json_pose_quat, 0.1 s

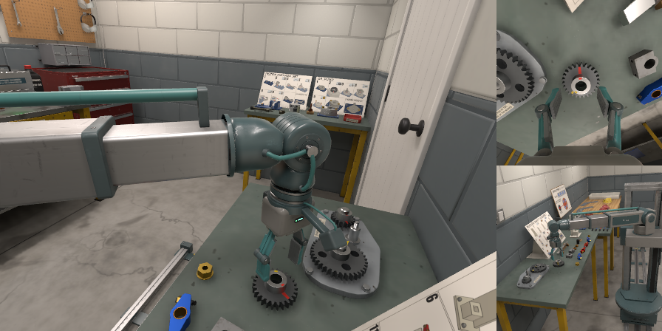R 428 -589 64, 0 0 -100, -80 60 0, 62. Base. Camera 71 -628 399, 88 27 -39, 32 -94 7
{"arm": {"position": [0.428, -0.589, 0.064], "rotation": [0.001, -0.446, 0.895, -0.001], "gripper": 0.062}, "base": [0.000, 0.000, 0.000]}

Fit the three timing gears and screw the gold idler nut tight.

{"arm": {"position": [0.426, -0.587, 0.049], "rotation": [0.000, -0.444, 0.896, 0.000]}}
